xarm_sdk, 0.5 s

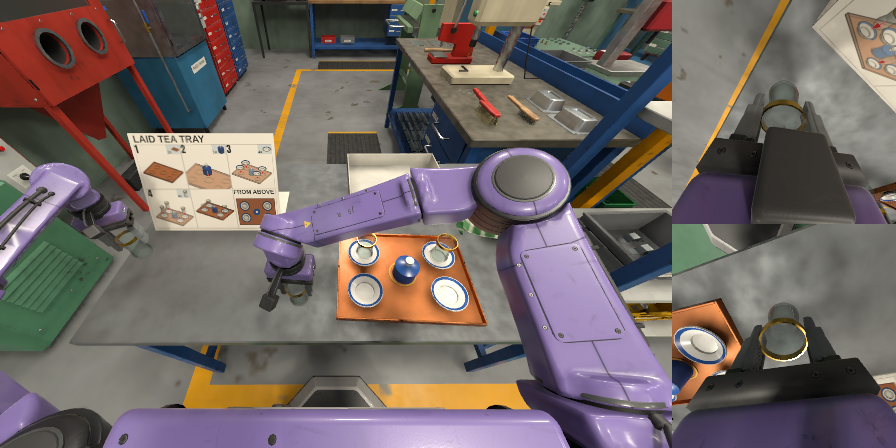R 359 96 873, 0 0 -100, 8 100 0, 53. L 496 580 875, 0 0 -100, 44 -90 0, 53. Base. Head 0 50. Camera 128 1 1391, 64 0 -77, 0 -100 0
right.set_servo_cartesian([359.2, 95.8, 872.9, 179.9, 0.1, 175.6])
right.set_gripper_position(483)
left.set_servo_cartesian([495.7, 579.5, 874.7, -179.9, 0.1, 25.8])
left.set_gripper_position(483)
base.move(0.0, 0.0, 0.0)
head.move(0.1, 50.0)

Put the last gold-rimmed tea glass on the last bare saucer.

right.set_servo_cartesian([357.2, 66.0, 921.7, 179.9, 0.1, 173.5])
right.set_gripper_position(464)
left.set_servo_cartesian([481.8, 502.4, 913.4, -179.9, 0.0, 22.9])
left.set_gripper_position(468)
